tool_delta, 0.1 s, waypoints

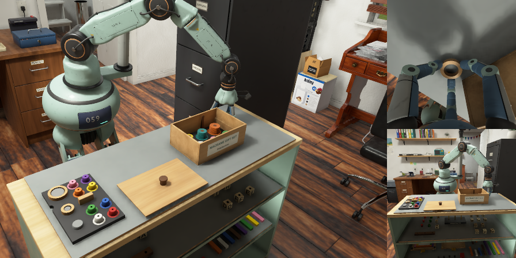R 176 678 1212, 1 100 0, -48 0 -88, 39, tips 0 -28 146, 24 14 146, -24 13 146. Base. Camera 1506, 3 52 85, 100 -6 0

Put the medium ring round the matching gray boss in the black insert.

R500500481499500500486t500509497i488493495m512494495 B500499500
